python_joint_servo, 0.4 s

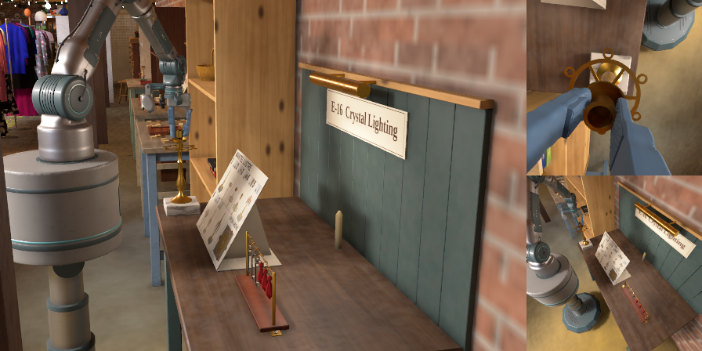R joints -35 34 105 0 42 -29, 470 310 291, -1 -1 -100, -91 42 0, 28. Torso joints 414. Base. Camera -264 -1781 681, 45 86 -24, 89 -46 0
arm.servo_j([-0.617, 0.589, 1.826, -0.008, 0.735, -0.512])
arm.gripper.move(0.028)
torso.move(0.414)
base.move(0.000, 0.000, 0.000)

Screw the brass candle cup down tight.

arm.servo_j([-0.614, 0.610, 1.784, 0.001, 0.749, 0.414])
arm.gripper.move(0.024)
